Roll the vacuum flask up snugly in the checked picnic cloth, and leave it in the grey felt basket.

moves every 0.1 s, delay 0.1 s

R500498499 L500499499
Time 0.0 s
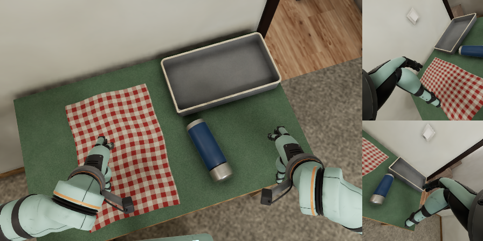C571 R553680287500600500495500600081t513490603i518589604m503590605e611677239 L462681282500600500505500400081t513510603i518411604m503410605e398668240

R500494497 L500494497e500495497
R500486495501500500500e500488497 L500485495501500500500e500483488
R499477494e500479495 L500476494e500473484
R499472494501500500500e498474494 L500472494501500500500e501469485
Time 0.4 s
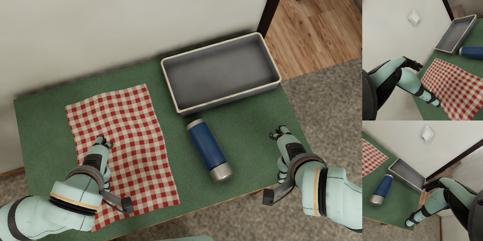C571 R553674286500600501495499600081t513490603i518589604m503590605e611672237 L462675281500600501505501400081t513510603i518411604m503410605e398661235

R500471497e497473495 L499472497e502470488
R500476501e498476496 L499477501e502474492
R500481504e499478497 L499482503e501476494
R499486504e500480497 L499486504e500478495
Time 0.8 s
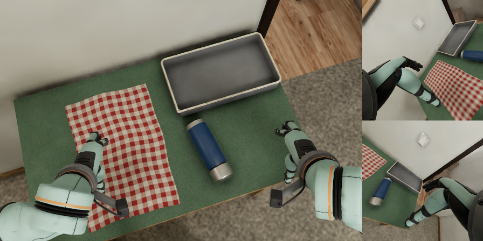C571 R553663286500600501495499600081t513490603i518589604m503590605e610661234 L462664281500600501505501400081t513510603i518411604m503410605e399648229

R499492503499500500500e501485497 L500492503499500500500e500483497
R500499501 L500499501
hold
hold
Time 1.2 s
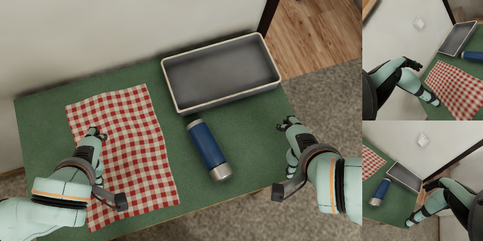C571 R553662287500600500495500600081t513490603i518589604m503590605e611657234 L462663282500600500505500400081t513510603i518411604m503410605e399644228

hold
hold
R499497497 B500500504
B498500517
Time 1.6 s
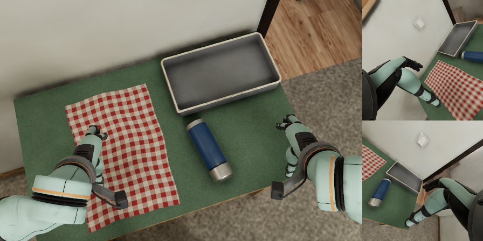C571 R553662287500600500495500600081t513490603i518589604m503590605e610657234 L462663282500600500506500400081t513510603i518411604m503410605e399644228

L499498499 B496500534
B495500549
B495500556
B495501554
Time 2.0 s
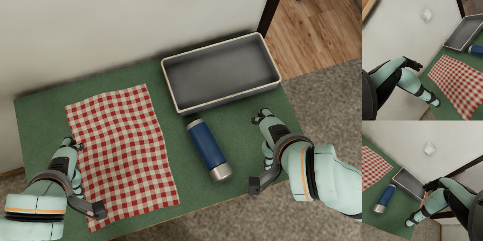C571 R536662291500600500481500598081t513490603i518589604m503590605e601657247 L447663274500600500519500402081t513510603i518411604m503410605e392644212

B496501545
B497500530
hold
hold
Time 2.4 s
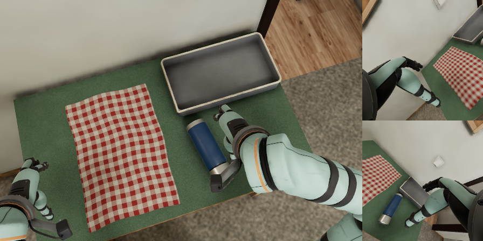C571 R524662293500600500472500596081t513490603i518589604m503590605e593657254 L437663266500600500528500404081t513510603i518411604m503410605e388644200

hold
hold
hold
R499498498
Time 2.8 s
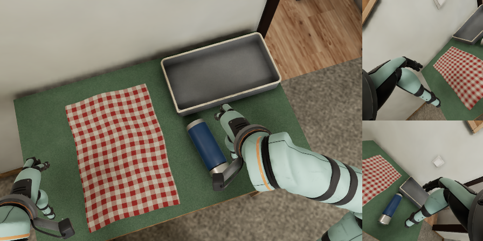C571 R525662293500600500472500596081t513490603i518589604m503590605e593657254 L437663267500600500528500404081t513510603i518411604m503410605e388644200

hold
R499497499500499502500
R497496500500497504500
R495494501501496506500 L500499499
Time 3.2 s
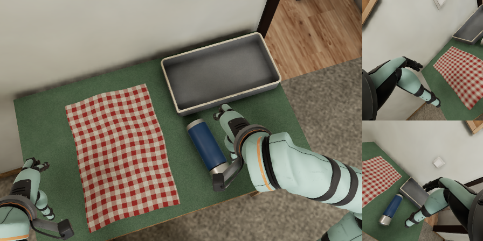C571 R524661293497600500470499595081t513490603i518589604m503590605e593657254 L437663267500600500528500404081t513510603i518411604m503410605e388644200

R493491502501495509500
R492488502501493512500
R491485502502492516500e504513506
R488483500500491520500e505516507
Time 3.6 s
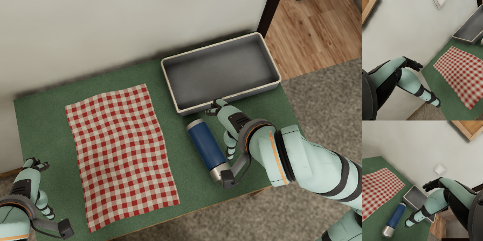C571 R520657295479598500462491592081t513490603i518589604m503590605e595661256 L437663267500600500528500404081t513510603i518411604m503410605e388644200

R482484496496489523500
R475488490491489524500
R470494482484489523500e500511507
R467498476477489523500e499510507
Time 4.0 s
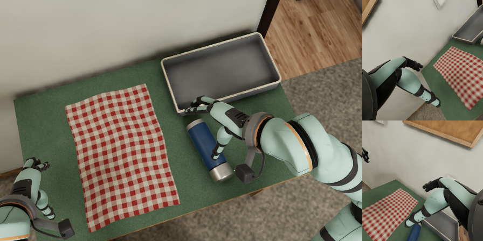C571 R509652290449584482451489586081t513490603i518589604m503590605e595666259 L437663267500600500528500404081t513510603i518411604m503410605e388644200

R466497473471489524500e498510508
R468492473466490524500e497511509
R472486476461492524500e496512510
R476481481455494525500e497514510
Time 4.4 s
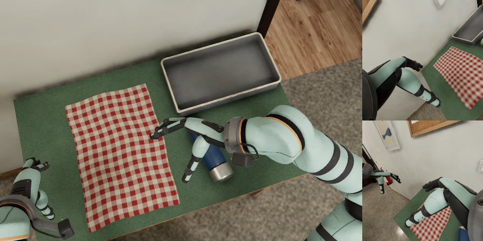C571 R494648278431542441439511579081t513490603i518589604m503590605e594671262 L437663267500600500528500404081t513510603i518411604m503410605e388644200

R481477490450495525500e497515510
R486474501445497523500e497516510
R491476515441499521500e497518510
R494482530437501520500e498519509
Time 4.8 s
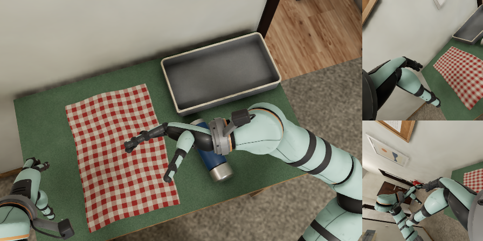C571 R488634279432463436427543553081t513490603i518589604m503590605e594677266 L437663267500600500528500404081t513510603i518411604m503410605e388644200

R497493544433502517500e496518508
R499507554430502515500e498519508
R499526561428504512500e497520508
R499546562426505509500e498521507
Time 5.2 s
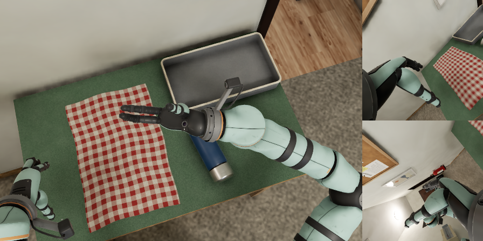C571 R488636305446416509416554501081t513490603i518589604m503590605e593684269 L437663267500600500528500404081t513510603i518411604m503410605e388644200

R499564556426505506500
R499579548426507504500e498518505
R499587539427510501500e494516507
R500591528428512498500e490513509
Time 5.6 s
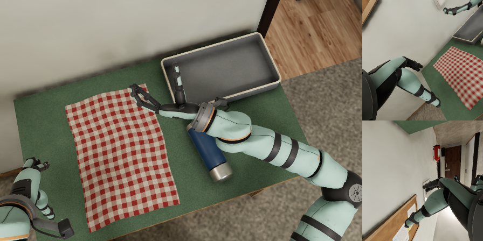C571 R488671330457471585410525463081t513490603i518589604m503590605e592692271 L437663267500600500528500404081t513510603i518411604m503410605e388643200

R501590514431513495500e487509510
R503585498435513491500e486507510
R507574483441512488500e484505510
R513558473449509485500e487507508
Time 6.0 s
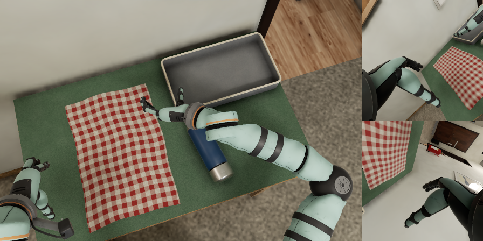C571 R491712331477561576404500470081t513490603i518589604m503590605e587696275 L437663267500600500528500404081t513510603i518411604m503410605e388644200

R519539470459506484500e490508506
R523524472469502485500e494509504
R525514476476499486500e495508503
R525508479481497486500e495508503
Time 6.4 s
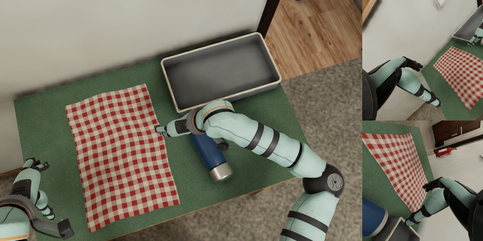C571 R501726318497593536404508473081t513490603i518589604m503590605e585699276 L437663267500600500528500404081t513510603i518411604m503410605e388644200

R524503481485496488500e496507502
R522501483487495489500e497507502
R520499486489495491500e496506502
R517499489492495492500e496506502
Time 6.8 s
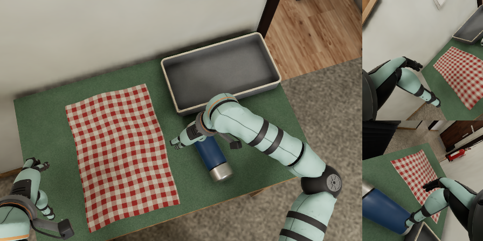C571 R511728310511598517408516464081t513490603i518589604m503590605e585702276 L437663267500600500528500404081t513510603i518411604m503410605e388644200

R515498491494495494500e497504501
R512498493495496495500e497504502
R509498495496497496500e497503502
R506498497e497502502
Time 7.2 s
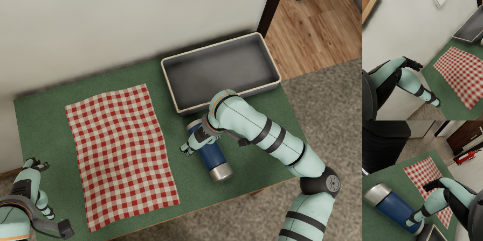C571 R517728307518598510412520457081t513490603i518589604m503590605e585704276 L437663267500600500528500404081t513510603i518411604m503410605e388644200

R503497498499499499500e498501501
hold
hold
R500499499
hold
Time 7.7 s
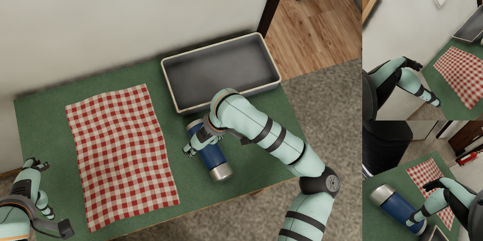C571 R518728306518598509413520456081t513490603i518589604m503590605e585704276 L437663267500600500528500404081t513510603i518411604m503410605e388644200

hold
hold
R500497498
hold
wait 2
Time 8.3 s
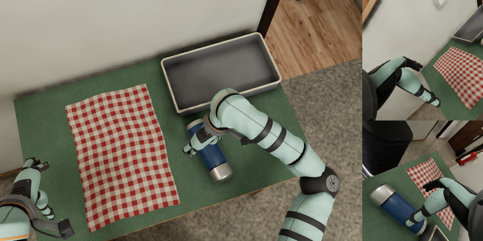C571 R518727306518598509413520456081t513490603i518589604m503590605e585704276 L437663267500600500528500404081t513510603i518411604m503410605e388644200

R501504499
R503513499
R507525500500499500500
R509533501
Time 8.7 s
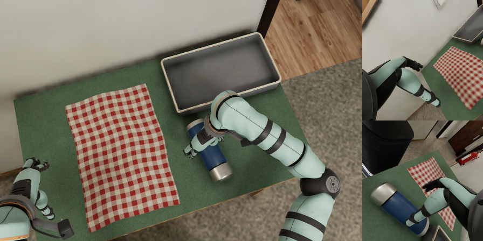C571 R520734306518598509413521456081t513490603i518589604m503590605e587708275 L437663267500600500528500404081t513510603i518411604m503410605e388644200

R508532500
R506528500
R505525501501499499500
R505524501
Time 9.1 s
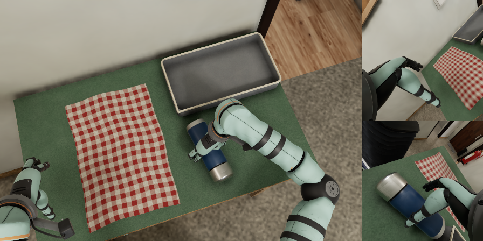C571 R523748307519598509413521455081t513490603i518589604m503590605e589715272 L437663267500600500528500404081t513510603i518411604m503410605e388644200

R504519501
R503514501
R501507500
R500501499
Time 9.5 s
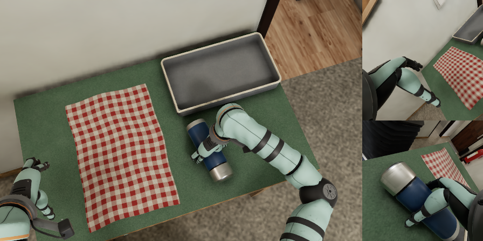C571 R524755308519598510413521455081t513490603i518589604m503590605e589719271 L437663267500600500528500404081t513510603i518411604m503410605e388644200

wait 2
Rt500502501i500498501m500497500 Lt500498501i500502501m500503500
Rt500505501i500495501m500495500 Lt500492501i500508501m500508500
Rm500495500 Lt500489501i500511501m500512500
Rt500506500i500495500m500495500 Lt500488500i500512500m500512500
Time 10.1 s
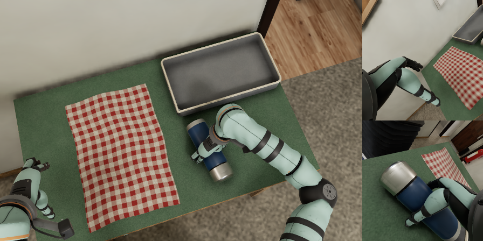C571 R524755308519598510413521455080t513493604i518585605m503586605e589719271 L437663267500600500528500404077t513505604i518417606m503416605e388644200

Rt500506500i500495500m500495500 Lt500488500i500511500m500512500
Rt500506500i500495500m500495500 Li500505500m500507500
Rt500506500i500495500m500495500 Lt500488500i500507500m500505500
Rt500506500i500495500m500495500 Lt500497500i500501500m500502500
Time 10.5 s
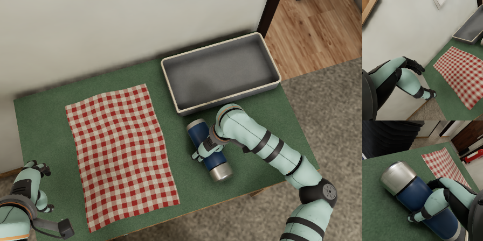C571 R524755308519598510413521455067t513500604i518579605m504580605e589719271 L437663267500600500528500404052t513492605i518428606m504428605e388644200

Rt500501500i500495500m500495500 Lt500496500i500502500m500502500
Ri501500500m500495500 Lt501482497i500512499m500508499
Ri500501500m500495500 Lt500501500i500502500m500502500
Rt500518500i500490500
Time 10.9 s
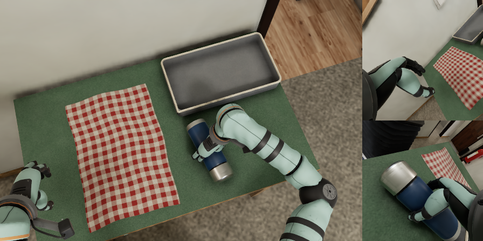C571 R524755308519598510413521455063t513501604i518577605m504575605e589719271 L437663267500600500528500404033t513480604i518436605m504434605e388644200

Rt501534496i499478499m500491499
Rt503546489i499471496m500486498
R500497499 L499499498
R500491499t503543488i499470495m500484497 L497504499
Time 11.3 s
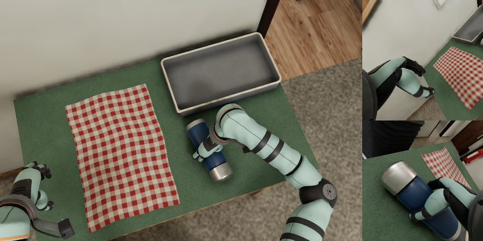C571 R524755308519598510413521455057t513505604i518575605m503575605e589719271 L437663267500600500528500404044t513489605i518432606m504432605e388644200

R499483498 L494511500500501500500
R498470498 L488523500501503500500
R495460498500502500500 L483533501501504500500
R487463498500507500500 L479540502501504500500
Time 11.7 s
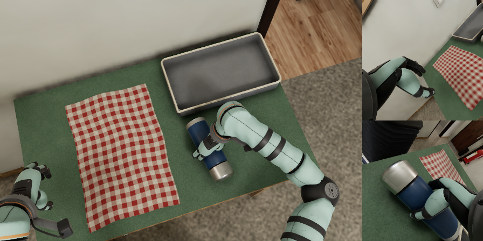C571 R524746308519598510413521455057t513506604i517575605m503575605e589713272 L434671268499600501525501403044t513489605i518432606m504432605e382650199

R480474497500513500500e488493508 L478544502501505500500
R474485497500519501500e487499507 L478547503501505500500
R470492497500524501500 L478547503501505500500
R467496497500526500500 L478546503501505500500
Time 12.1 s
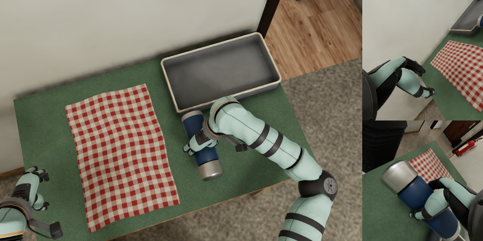C571 R514737307521598505405521476057t513506604i517575605m503575605e584710275 L424691270499600502518502402045t513489605i518432605m504432605e373662195

R465499496501527500500 L478546503501505500500
R464499496501527501500 L478546503502505499500
R464498496501526501500 L479545502502505500500
R464498496501526501500 L481542502501505500500
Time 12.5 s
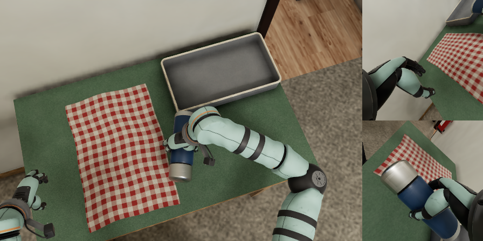C571 R499738306521598496404522516057t513506604i517575605m503575605e576708279 L415713272500600504510504401045t513489605i518432606m504432605e366672190

R464499496501527501500 L483536502501504500500
R464499496501527501500 L488526501501503500500
R465499497501526500500 L493515500
R466498497501526500500 L497506499
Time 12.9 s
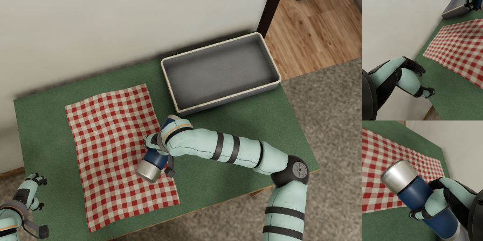C571 R483738304518598489418521553057t513506604i517575605m503575605e563704283 L408727273500600505504505400045t513489605i518432605m504432605e364677187

R465498496501527501500e462494506
R465499496501527501500 L501498499
R466500496501526501500
R470501497501526500500
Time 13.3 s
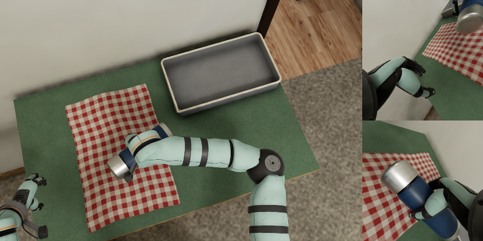C571 R467739303512598482446521581057t513506604i517575605m503575605e547700285 L407729273500600505505505400045t513489605i518432605m504432605e364677187

R474504497501525500500
R480513497501517501500
R487522498501507501500
R495525499501502500500
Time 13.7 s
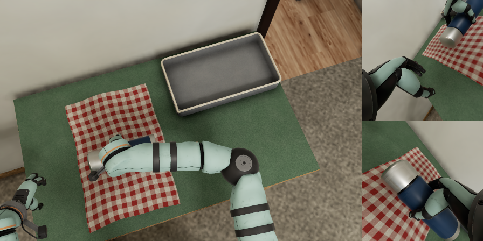C571 R456744302506598480472521594057t513506604i517575605m503575605e535700284 L407729273500600505505505400045t513489605i518432605m504432605e364677187

R500522499
R501516499
R502510499
R501504499
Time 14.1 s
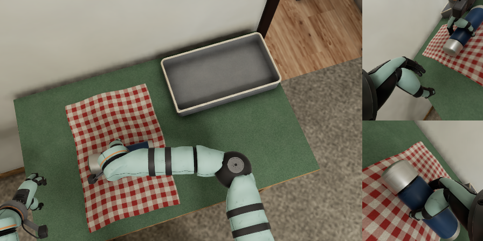C571 R455754302506598480473521594057t513506604i517575605m503575605e534705284 L407729273500600505505505400045t513489605i518432605m504432605e364677187

R501499499
hold
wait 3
R502497499 L502497499
Rt502542489i500470495 L502496498
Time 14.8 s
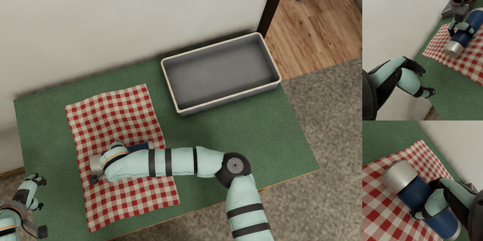C571 R455755302506598480473521594057t513506604i517575605m503575605e534706284 L407729273500600505505505400045t513489605i518432605m504432605e364677187

R502497499 L502497498
hold
hold
R501498500t501529496i500480499m500489499
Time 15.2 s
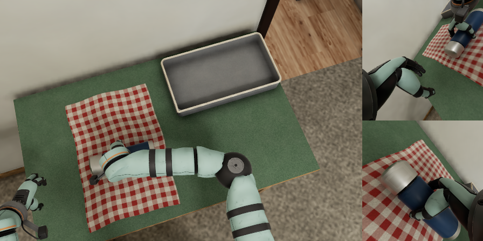C571 R455755302506598480473521594057t512506604i518575605m503575605e534706284 L407728273500600505505505400045t513489605i518432606m504432605e364677187

Rt500507500i500495500m500497500
Rt500499500i500501500m500501500
R502498499t500499500i500501500m500501500
Rt501499500i500502500m500502500
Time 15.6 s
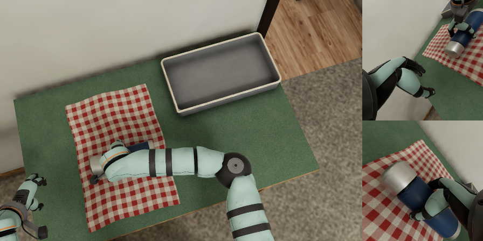C571 R455755302506598480473520594061t512503604i518577605m503577605e534706284 L407728273500600505505505400045t513489605i518432606m504432605e364677187

Rt501499500i500502500m500502500
Rt501493500i499506500m500507500
R501498499t501488499i499511499m500511500
Rt500491500i500508500m500509500
Rt500496500i500503500m500503500
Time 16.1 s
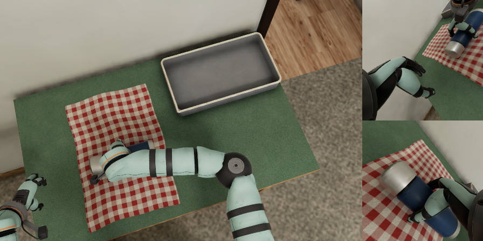C571 R455755302506598480473520594080t513494604i517587605m503586606e534706284 L407728273500600505505505400045t513489605i518432605m504432605e364677187

Rt500501501i500497501m500499500
Rm500498500
R501497499 L502498499
R501492500 L505499499
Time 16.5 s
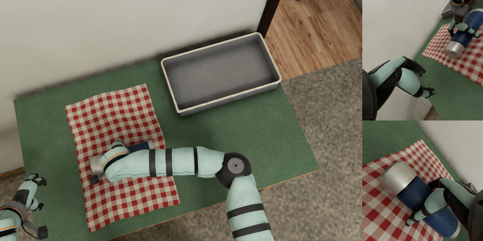C571 R455755302506598480473521594081t513493604i517585605m503586606e534705284 L407728273500600505505505400045t513489605i518432605m504432605e364677187

R501484502 L509500498
R500474504 L515503497
R501467504 L522505497500499500500
R508466498502498501500 L528507496499498500500e505499523
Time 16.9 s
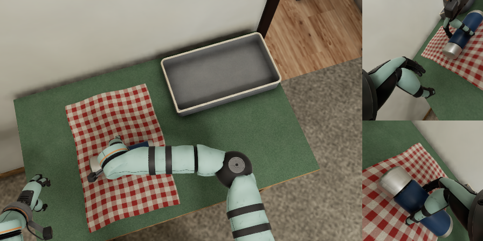C571 R455747304506598480473520594080t513493604i517585605m503586606e534700284 L412730272500600505505505400045t513489605i518432605m504432605e365677191

R518472489504497502500 L532508495e508498527
R530485478506495502500 L535509495499498500500e510498531
R537496470507494503500 L536510495
R540501466507494503500 L536509495500498500500
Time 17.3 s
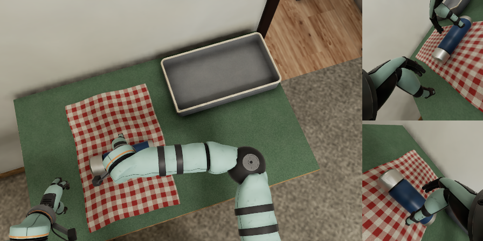C571 R464738298504599489467512594080t513493604i517585605m503586606e548695285 L426734271500600504508504400045t513489605i518432606m504432605e369676204

R539503466507493502500 L533509495
R535503470506494502500 L527507496499499500500
R529502475505495502500e528505496 L520505496499499500500
R520501482503497501500e518505497 L513503497
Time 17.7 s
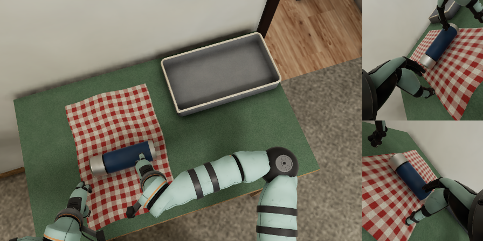C571 R480739285499600500458500591080t513493604i517585605m503586606e563695284 L439738269500600503510503401045t513489605i518432605m504432605e375677216

R512500489502498500500 L508502498
R505500494
L501499499
hold
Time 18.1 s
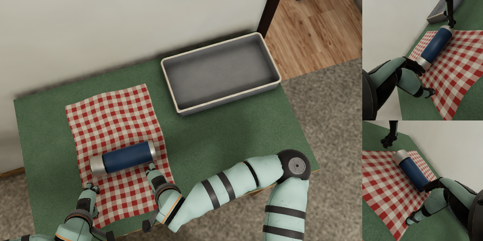C571 R484740281499600503456497590080t513493604i517585605m503586606e566696283 L442740269500600503511503401045t513489605i518432605m504432605e376677218

hold
R501498499
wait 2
L500499499
hold
L500498499
hold
Rt500501500i500499500
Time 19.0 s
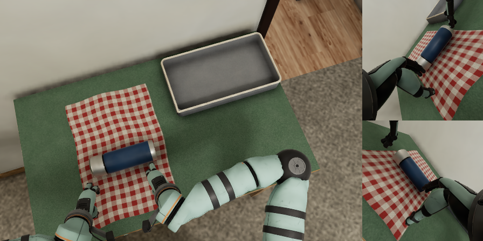C571 R484740281499600503456497590080t513493604i517585605m503586606e566695283 L442740269500600503510503401045t513489605i518432605m504432605e376677218

R500502497t500507500i500494500m500494500 L501502497
R501507495t500512500i500488500m500489500 L501507495
R501511494501500500500t500511500i500489500m500489500 L501512494501500500500
R501514493502500501500t500511500i500490500m500489500 L502514493502500500500
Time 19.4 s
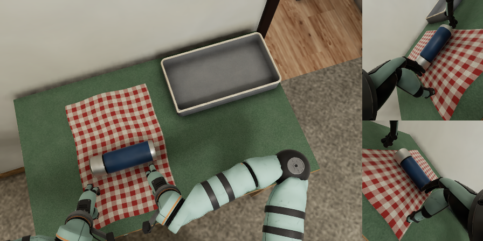C571 R484742280499600503456497590063t513502605i517576606m503578606e565697283 L442742267500600503510503401045t513489605i518432606m504432605e376679219

R502516492t500506500i500497500m500498500 L502515492
R502515492501500501500t500501500i500501500m500499500 L502515492501500500500
R502515493t500502500i500497500m500496500 L502515492501499500500
R501515494501500500500t501513498i500491499m500494499 L502515493502500501500
